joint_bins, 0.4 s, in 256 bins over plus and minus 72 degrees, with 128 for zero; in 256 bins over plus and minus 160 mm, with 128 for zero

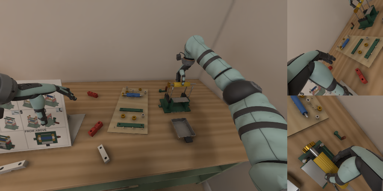R joints 89 58 -46 51 127 -137 68, 592 -370 179, -57 7 -82, 81 -10 -57, 23, tips 13 21 104, 20 56 105, 5 56 105. L joints 77 79 -31 130 114 -94 70, 440 171 242, 7 -4 -100, -86 50 -8, 81, tips 13 11 103, 21 -89 104, 5 -90 105. Torso joints 204. Base. Camera 174 -23 476, 75 -22 -63, -24 -97 4

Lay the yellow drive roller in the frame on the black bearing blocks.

115 127 131 135 116 143 121 27 128 128 128 128 128 128 128 128 128 128 128 128 128 128 128 128 255 128 128 128 128 128 128 128 128 128 128 128 128 128
